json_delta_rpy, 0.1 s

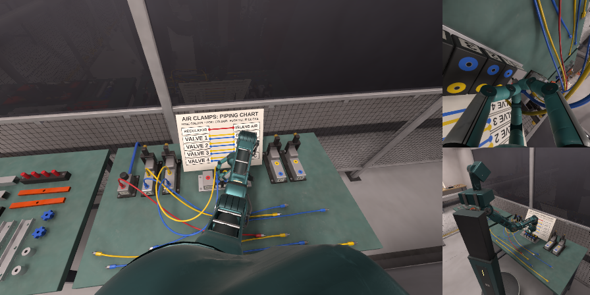R 436 -268 99, 23 63 -74, 26 70 67, 0, tips 0 1 147, 10 6 150, -10 6 151. Base. Head -34 51. Camera 93 -42 809, 52 -35 -78, -56 -83 0

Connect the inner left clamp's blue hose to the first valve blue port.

{"arm": {"position": {"x": -0.2, "y": -0.3, "z": -4.2}, "rotation": {"roll": 0.5, "pitch": 0.0, "yaw": -0.4}, "grip": 0.23}}
